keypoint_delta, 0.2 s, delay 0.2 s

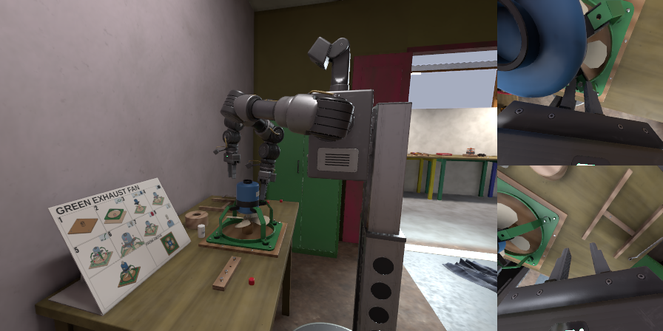R -89 238 1261, 0 100 0, -50 0 87, 36. L 65 294 1047, -13 99 -8, 25 11 96, 16. Base. Camera 459, 0 14 99, 100 0 0

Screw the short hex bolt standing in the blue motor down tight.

R500500500500499500500500500 L500502501467494492532504506 B500500500
